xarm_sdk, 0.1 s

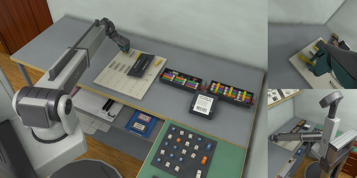R 700 454 24, 3 -2 -100, 64 -77 4, 0, tips 15 39 121, 16 64 122, 7 34 80, -8 30 71, -17 31 64. Base. Camera -8 -618 1030, 40 55 -73, 80 -60 -2
arm.set_servo_cartesian([699.8, 453.5, 23.8, 177.8, -0.6, 39.9])
arm.set_gripper_position(0)
arm.move_thumb(15.2, 38.8, 121.0)
arm.move_index(15.5, 63.9, 122.3)
arm.move_middle(6.5, 33.8, 79.6)
arm.move_ring(-8.0, 29.8, 71.4)
arm.move_little(-17.5, 31.1, 63.9)
base.move(0.0, 0.0, 0.0)

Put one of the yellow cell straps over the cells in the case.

arm.move_thumb(15.0, 40.4, 120.5)
arm.move_index(15.3, 62.6, 121.8)
arm.move_middle(6.5, 33.2, 78.6)
arm.move_ring(-8.1, 30.0, 69.9)
arm.move_little(-17.0, 31.0, 64.8)
base.move(-0.1, -0.1, 0.0)
